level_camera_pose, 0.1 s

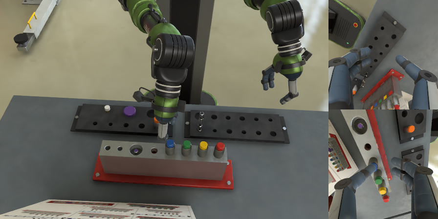R 8 660 484, 2 99 12, 24 -12 96, 31, tips 0 -24 146, 12 24 147, -12 24 146. L 344 674 628, 0 100 0, 43 0 -90, 50, tips 0 34 146, 12 -33 147, -12 -33 147. Base. Camera 861, 0 77 64, 100 0 0
R502665371502599512524488596031t500500500i500500500m500500500 L586669407500600500543500410050t500500500i500500500m500500500 B500500500

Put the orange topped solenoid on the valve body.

R499672385503599512530488595031t500501500
